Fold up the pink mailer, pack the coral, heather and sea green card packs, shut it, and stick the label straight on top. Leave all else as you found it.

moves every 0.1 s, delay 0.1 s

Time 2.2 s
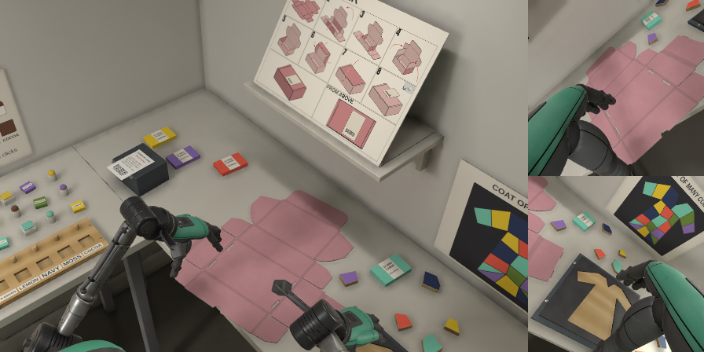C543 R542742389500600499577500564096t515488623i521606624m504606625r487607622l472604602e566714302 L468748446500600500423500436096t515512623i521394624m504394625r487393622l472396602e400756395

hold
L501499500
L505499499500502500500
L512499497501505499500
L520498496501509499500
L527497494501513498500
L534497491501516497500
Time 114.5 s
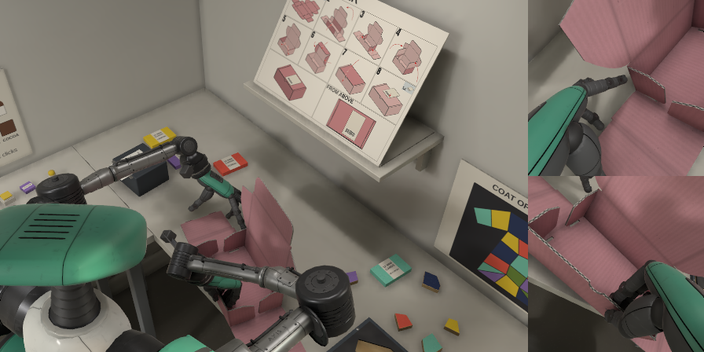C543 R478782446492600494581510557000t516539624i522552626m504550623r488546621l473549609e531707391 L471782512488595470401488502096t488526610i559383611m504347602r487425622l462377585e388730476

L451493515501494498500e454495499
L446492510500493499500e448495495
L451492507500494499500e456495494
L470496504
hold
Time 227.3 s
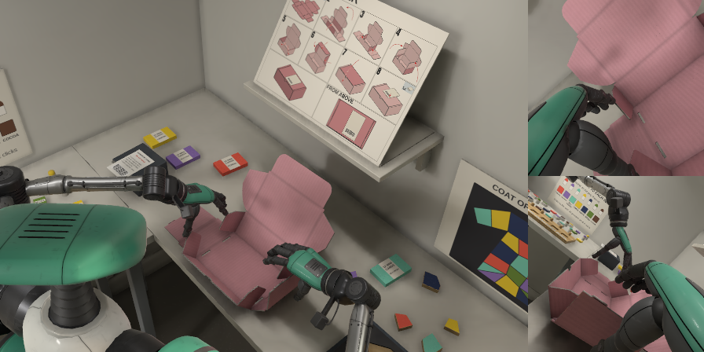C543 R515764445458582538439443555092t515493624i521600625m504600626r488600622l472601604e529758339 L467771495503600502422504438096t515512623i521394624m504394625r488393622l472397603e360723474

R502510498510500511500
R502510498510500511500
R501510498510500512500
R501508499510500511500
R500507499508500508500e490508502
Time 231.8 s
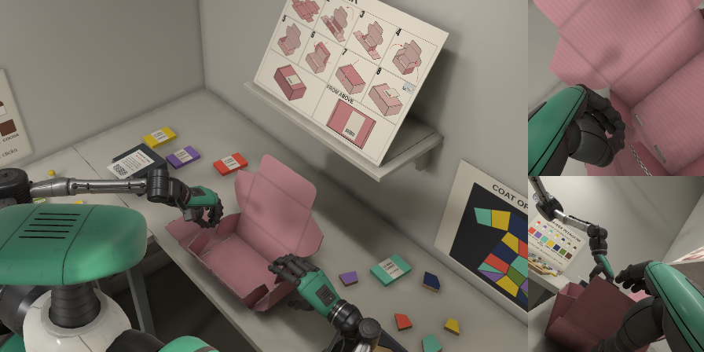C543 R515769445438555556459416537092t515493624i521600625m504600626r488600622l472600604e518769339 L469775496504600502419504441002t516458620i521443623m505440624r488433622l472431609e362725474

L500500500500501500500m500498500
Lt500502500
R500499500
R500500500
R497502503500501501500 L500499499
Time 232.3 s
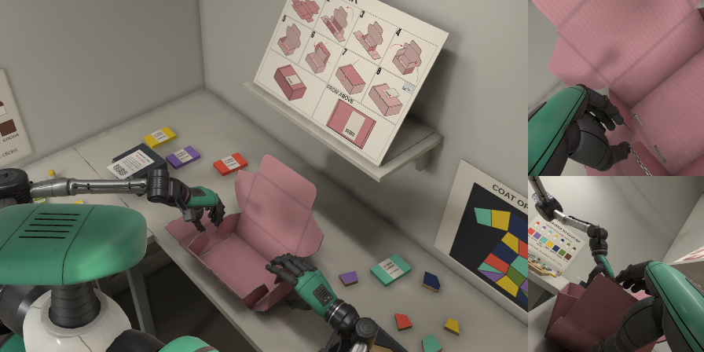C543 R513770446437553557460416536092t515493624i521600625m504600626r488600622l472600604e517769340 L469775496504600502419504442024t515473624i521434625m504434625r488433622l472431609e362725474

R493505507501501501500
R490503510502501502500 L501499499
R489499511503501503500 L501500499500501501500
R489494511 L501501499
R489490511502501502500 L500502500
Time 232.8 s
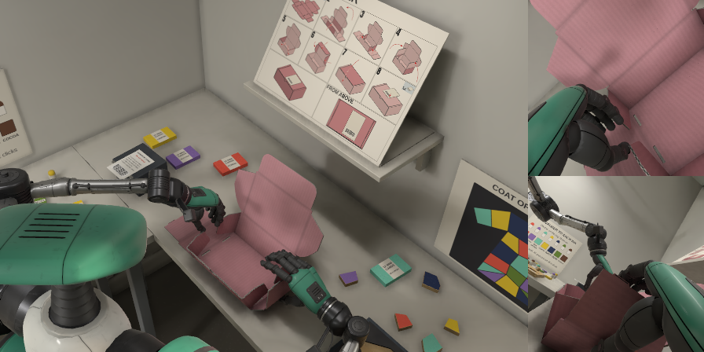C543 R509770450437549559464413534093t515493624i521600625m504600626r488600622l472600604e513771343 L470775496503600502418504442024t515473624i521434625m504434625r488433622l472431609e363725474

R490489510501500501500 L500503500500501500500
R491492509
R495496506 L500503499499502500500
R498498502 L500503499499502501500
Rt500501500
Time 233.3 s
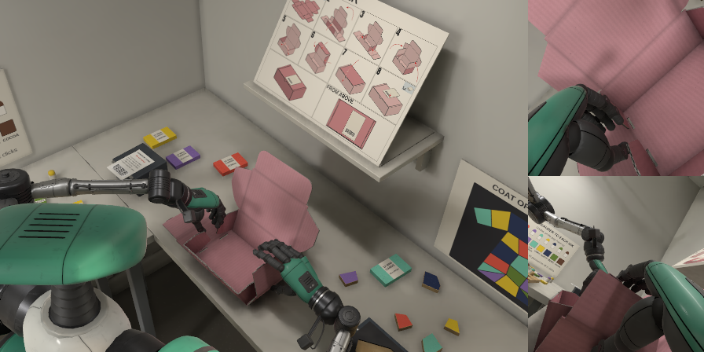C543 R506767454436549560465413533093t515493624i521600625m504600626r488600622l472600604e513772345 L470776496503600502417503444024t515473624i521434625m504434625r488433622l472431609e363725474

L500500500500501500500
L500500500
hold
R500500500t499501500
Rt499502501
hold
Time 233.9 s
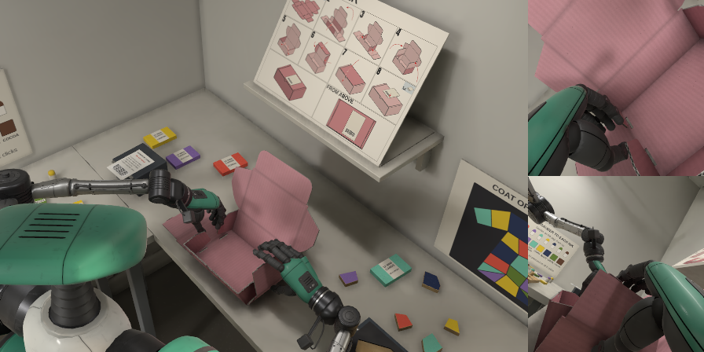C543 R506767454436548560465413533092t515493624i521600625m504600626r488600622l472600604e513772345 L470777496502600501416503445024t515473624i521434625m504434625r488433622l472431609e363725474

L500495500t500505500i500495500m500494500r500495500l500495500
L500486500t500511500i500489500m500489500r500489500l500489500
Rt500501500 L500480500t500516500i500485500m500484500r500485500l500486500
L500481500500498500500t501517500i500483500m500483500r500483500l501486500
L500488500500497500500t501518500i500483500m500483500r500483500l501487499
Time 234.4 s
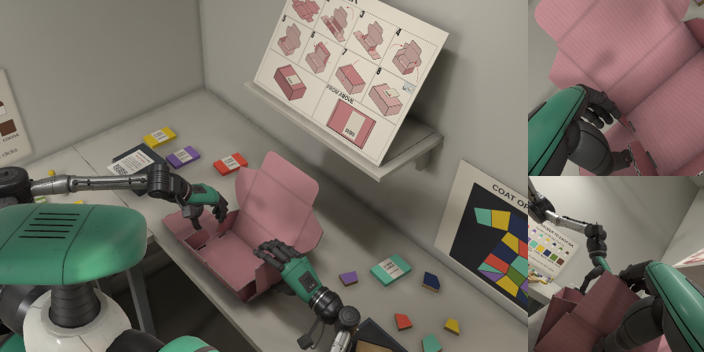C543 R506767454436548560465413533091t515494625i521600625m504600626r488600622l472600604e513772345 L470771496502600501416503445050t514486624i521420625m504420625r488420622l472418609e363724474

Rt500499499 L500494501500496500500t501518500i500485500m500483500r500484499l500488497
Rt501499500 L500498501500495501500t500516499i500488500m500485500r500487499l499488495
L500500501499494501500r500490500l499490495
L500500501499494500500i500495500r500495500
Rt500501500 L499500502500494500500i500497500
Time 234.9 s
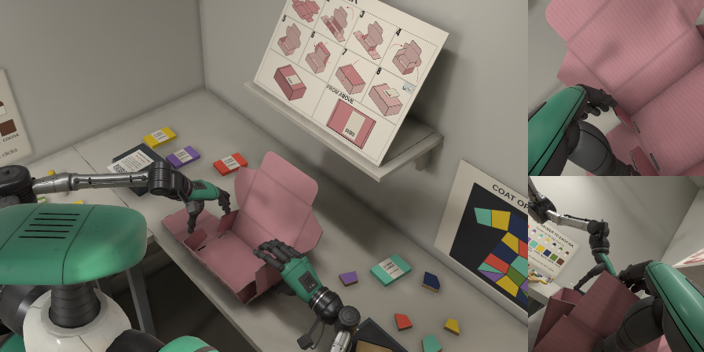C543 R506767454436548560465413533093t515492624i521600625m504600626r488600622l472600604e513772345 L470769496501600501422502438096t515509624i521399625m504397625r488397622l472401605e364723475

L500500501500494500500
L500501501500494501500
L500501501500495500500
L500500501500496500500
hold
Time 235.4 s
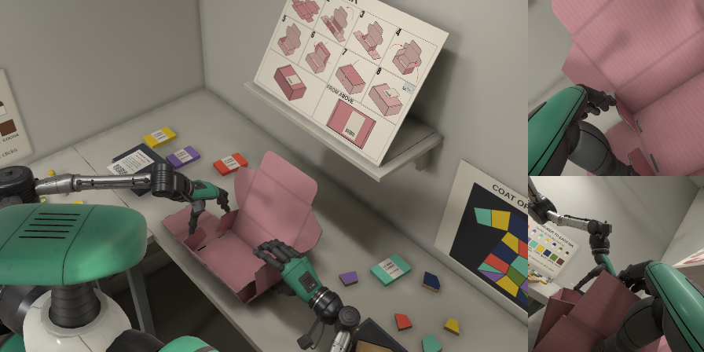C543 R506767454436548560465413533093t515493624i521600625m504600626r488600622l472600604e513772345 L470770497501600501428502431096t515510623i521397625m504397625r488396622l473401605e365724475

hold
hold
hold
hold
hold
hold
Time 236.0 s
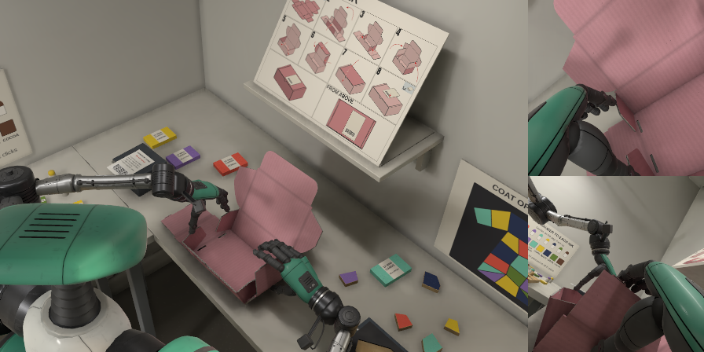C543 R506767454436548560465413533093t515493624i521600625m504600626r488600622l472600604e513772345 L470770497501600501429502430096t515510623i521397625m504397625r488396622l473401605e365724475

hold
hold
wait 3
R504503495499501499500
R507506490499501498500
R509507489498501498500
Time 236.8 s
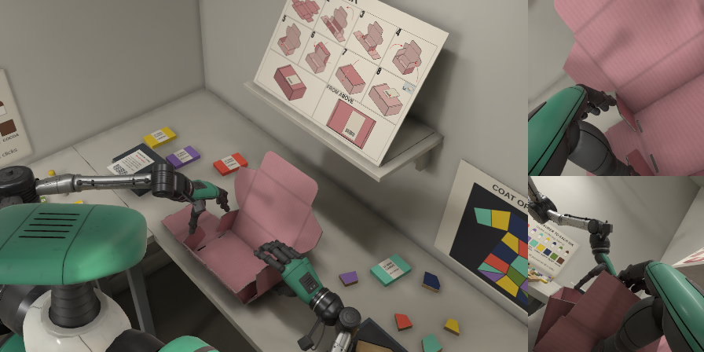C543 R507768453437550560464413534093t515493624i521600625m504600626r488600622l472600604e513772345 L470770497501600501429502430096t515510623i521397625m504397625r488396622l473401605e365724475

R506506491
R504503495499500499500
L499500500
hold
hold
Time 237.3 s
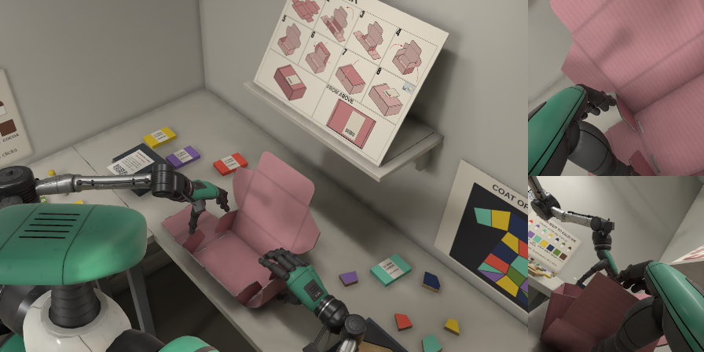C543 R509770450438552559463414536093t515493624i521600625m504600626r488600622l472600604e514771342 L469770497501600501429502430096t515510623i521397625m504397625r488396622l473401605e365724475

hold
L500500500t500502500i500497499m500497500r500497500l499495497
L500501501500502500500
L499501501
L499501501500503500500
L499502500
L499504500
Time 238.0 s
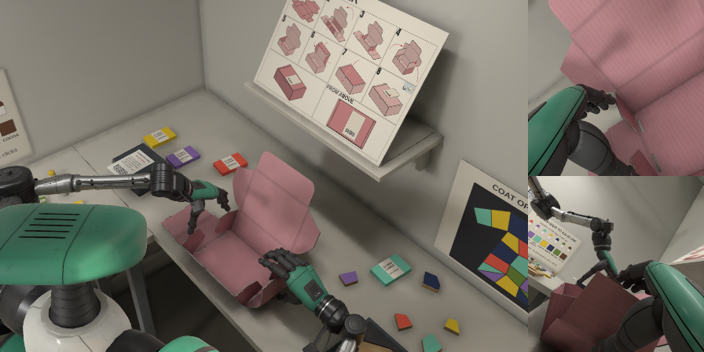C543 R509770450438552559463414536093t515493624i521600625m504600626r488600622l472600604e514771342 L469770498501600501427502432096t515512623i521394624m504394625r488393621l472399604e365724475

L500506500500501500500
L500507500
L500507500
L499509499
L499510499t501499501
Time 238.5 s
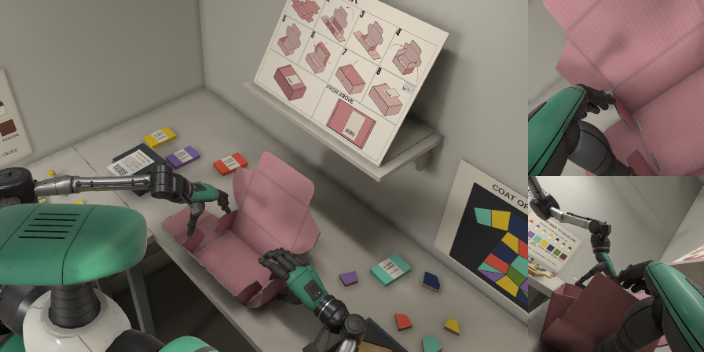C543 R509770450438552559463414536093t515493624i521600625m504600626r488600622l472600604e514771342 L469772498501600501426502433096t514513623i521394624m504394625r488393621l472399604e365725475

L499511500t502498501
L499511500t503497501i500502501
Lt504495502i500503501
Li500504502
Lt504494503i500505502
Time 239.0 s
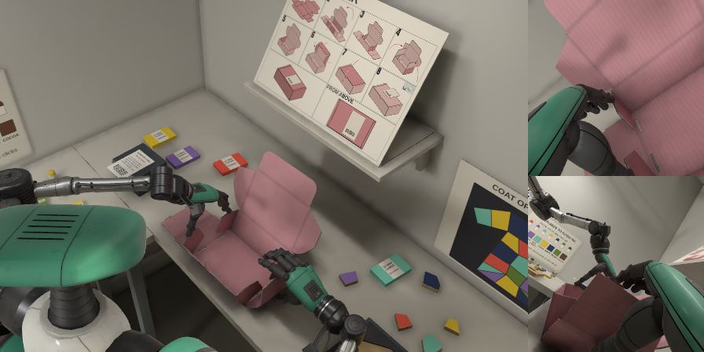C543 R509770450438552559463414536093t515493624i521600625m504600626r488600622l472600604e513771342 L469773498502600501426502433096t513516622i521391623m504394625r488393621l472399604e364725475

Lt504493503i500506502
hold
Lt504493503i500506502
hold
L499511500t502492502i500511502m500503500r500504500l500504502
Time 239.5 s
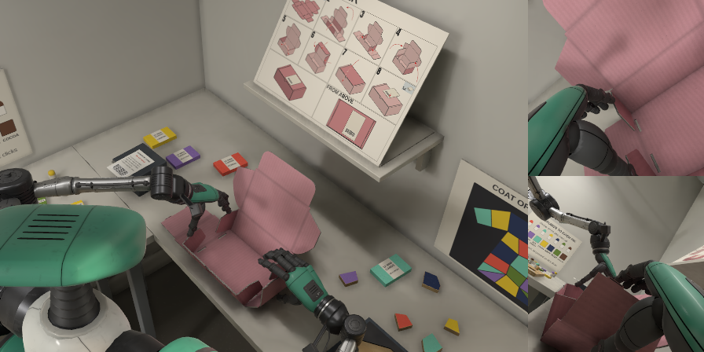C543 R509770450438552559463414536093t515493624i521600625m504600626r488600622l472600604e513771342 L469773498502600501426502433096t515513623i521393624m504394625r488393621l472399604e365725475

Lt500489502i500515502m500509500r500509500l500509504
L498512500t499488501i500516501m500512500r500512500l500511504
Lt500488500i500513500m500512500r500512500l500511502
Lt501489500i500512500m500512500r500512500l500504500
Lt501488500i500506500m500512500r500511500
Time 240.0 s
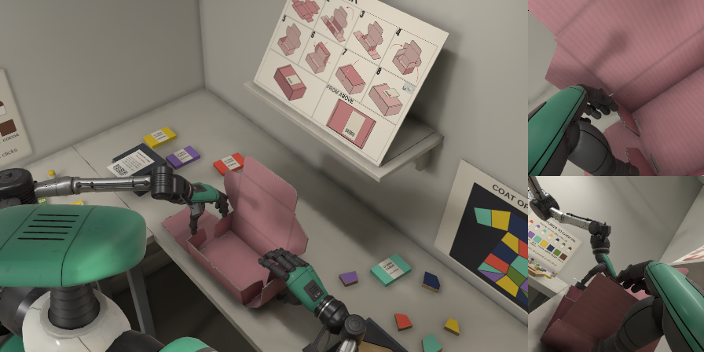C543 R509770450438552559463414536093t515493624i521600625m504600626r488600622l472600604e514771342 L469773498502600501426502433077t514500624i521410625m504406625r488406621l473413610e365725475

Lt501494500i500504500m500505500r500505500l499500500
Lt501500500r500504500
Lt502481498i500511499m500504499l500501500
Lt503466494i500519498m500509498
Lt503460491i500519497m500510498
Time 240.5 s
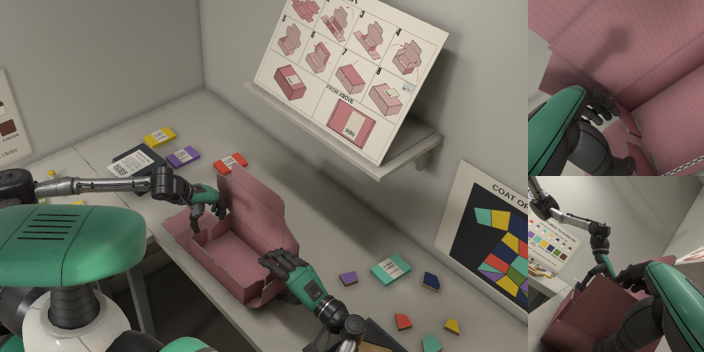C543 R509770450438552559463414536093t515493624i521600625m504600626r488600622l472600604e514771342 L469773497501600500426501433058t514491624i521420625m504416625r488417622l472415609e365725475

Lt502480495i500506499m500506499
L500501500t498525505i500481503m500494502
L499500499500500500500t498532507i500475503
Li500477501m500494501
Li500486499
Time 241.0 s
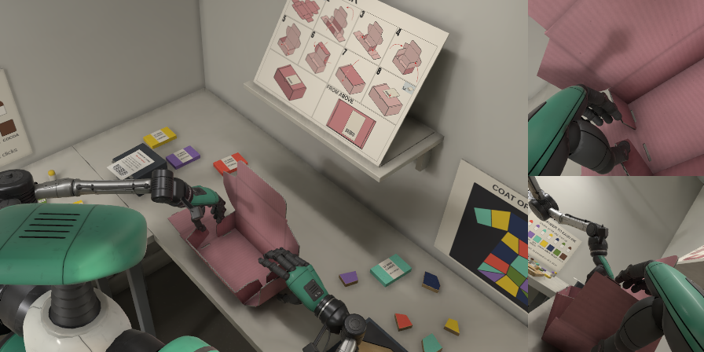C543 R509770450438552559463414536093t515493624i521600625m504600626r488600622l472600604e514771342 L469775497501600501426501433043t515479624i521422626m504420625r488418622l473416609e364726474

hold
L500500500i501496500
L500500500i501500500
L501501500i501503500
L501502500i500505500
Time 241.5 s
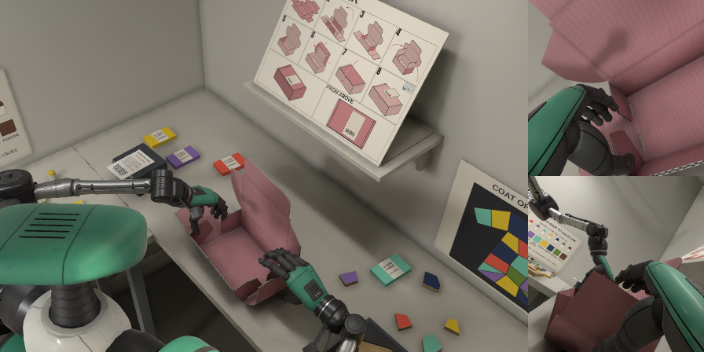C543 R509770450438552559463414536093t515493624i521600625m504600626r488600622l472600604e514771342 L469775498501600501426501433060t515488624i521409625m504418625r488418622l473416609e364726474

Li500505501
L500502500i500505501
Li500505501
L499501500i499504500
Li499503500
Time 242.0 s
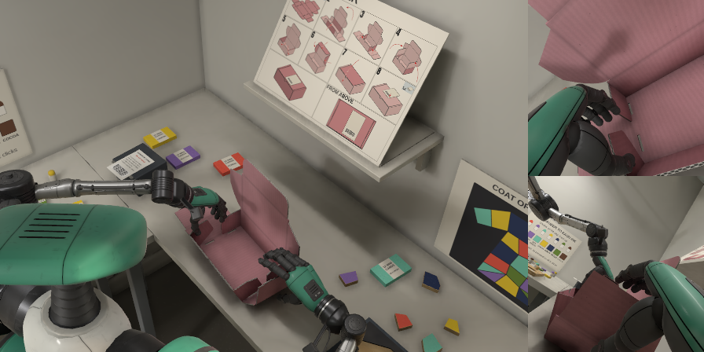C543 R509770450438552559463414536093t515493624i521600625m504600626r488600622l472600604e514771342 L469776498501600501426501433056t515488624i521416626m504418625r488418622l473416609e364726474

hold
hold
Li500499500
hold
hold
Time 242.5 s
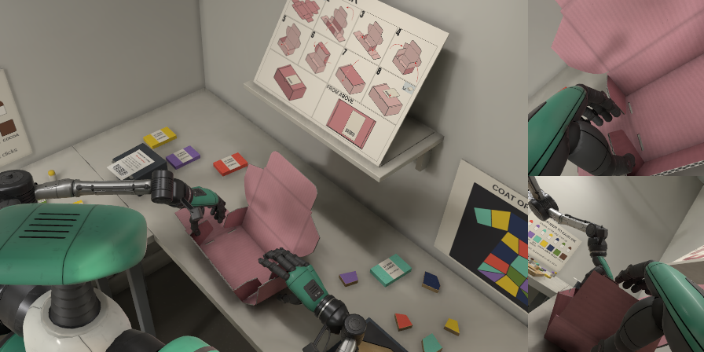C543 R509770450438552559463414536093t515493624i521600625m504600626r488600622l472600604e514771342 L469776498501600501426501433055t515488624i521419626m504418625r488418622l473416609e364726474

L500500499
hold
hold
L500500500
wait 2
L500488500
L501477500500500501500
L506475503497499503500
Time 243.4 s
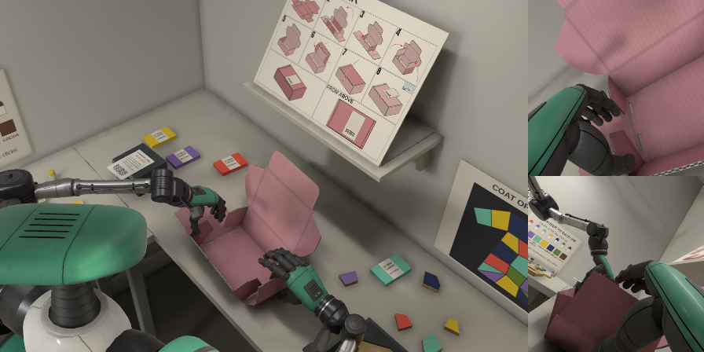C543 R509770450438552559463414536093t515493624i521600625m504600626r488600622l472600604e514771342 L469773498501600501426501433055t515488624i521418626m504418625r488418622l473416609e364726474

L511483505494499506500
L514491507492498508500
L513496505493499507500
L508499503496499505500
hold
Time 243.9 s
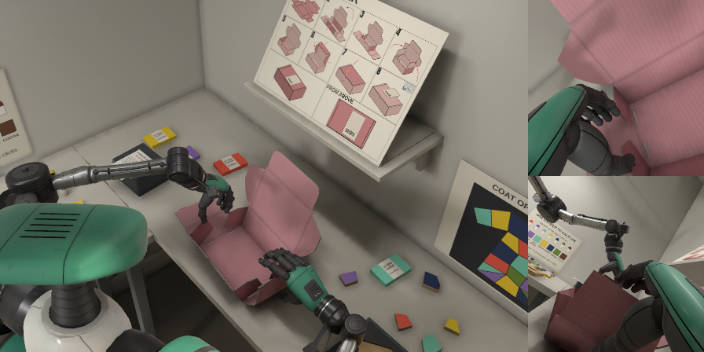C543 R509770450438552559463414536093t515493624i521600625m504600626r488600622l472600604e514771342 L474767500490599491428487432055t515488624i521418626m504418625r488418622l473416609e375723477

L499500500500500500500
hold
hold
Lt500501500i500497499
Lt500512501i501485498m500492500r500496500l500499500
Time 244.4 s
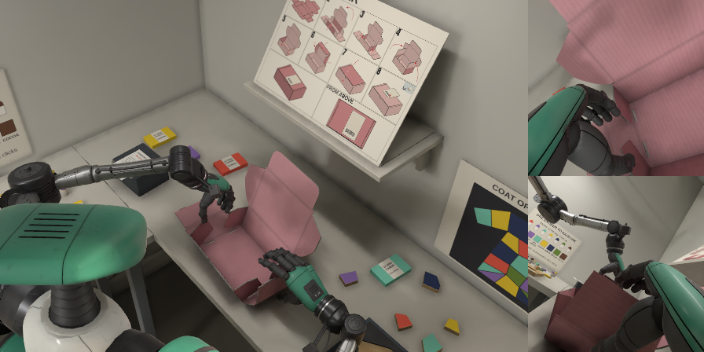C543 R509770450438552559463414536093t515493624i521600625m504600626r488600622l472600604e514771342 L474767500490599490428486432055t515489624i521418626m504418625r488418622l473416609e376723478

L500499499t499529496i500471493m500478496r500485498l499491498
Lt499539487i500463486m500461488r500471494l499481493
Lt500534482i500468484m500463485r500462487l498471485
Lm500478489l499473481
Lm500489493
